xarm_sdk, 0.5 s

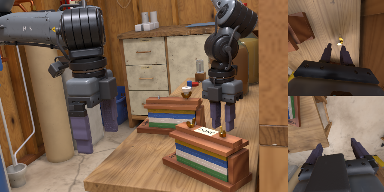R 171 -340 872, 0 0 -100, 0 -100 0, 94. L 360 -17 778, -1 0 -100, 92 -39 -1, 30. Base. Camera 495 -854 1111, -38 89 -27, 93 36 -10
right.set_servo_cartesian([170.5, -340.2, 871.9, -180.0, 0.0, 0.0])
right.set_gripper_position(850)
left.set_servo_cartesian([359.7, -17.2, 777.9, -179.6, 0.4, 67.4])
left.set_gripper_position(275)
base.move(0.0, 0.0, 0.0)

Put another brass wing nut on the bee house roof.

right.set_servo_cartesian([170.8, -340.0, 871.6, -180.0, 0.0, 0.0])
left.set_servo_cartesian([374.1, -13.9, 746.3, -185.8, -0.2, 69.0])
